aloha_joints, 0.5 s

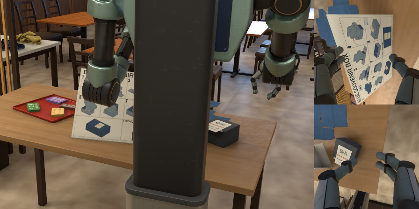R joints 35 0 69 12 -97 92, 618 -187 225, 10 20 -97, 2 -98 -20, 40, tips 0 -29 145, 12 28 146, -12 28 146. L joints -2 7 129 7 -101 0, 463 252 290, 43 -2 -90, -90 7 -43, 99, tips 0 59 145, 12 -57 147, -12 -57 147. Torso joints 906. Base. Camera -1015 -234 715, 90 27 -33, 30 -95 3
[-0.034, 0.122, 2.257, 0.127, -1.767, 0.008, 0.79, 0.000, 0.059, 0.145, 0.012, -0.057, 0.147, -0.012, -0.057, 0.147, 0.605, -0.004, 1.206, 0.204, -1.701, 1.602, 0.31, 0.000, -0.029, 0.145, 0.012, 0.028, 0.146, -0.012, 0.028, 0.146, 0.906, 0.000, 0.000, 0.000]

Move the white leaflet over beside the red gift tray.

[0.116, 0.322, 2.120, 0.417, -1.839, 0.173, 0.58, 0.000, 0.043, 0.145, 0.012, -0.045, 0.147, -0.012, -0.045, 0.147, 0.610, -0.007, 1.197, 0.201, -1.698, 1.602, 0.32, 0.000, -0.029, 0.145, 0.012, 0.028, 0.146, -0.012, 0.028, 0.146, 0.906, 0.000, 0.000, 0.000]
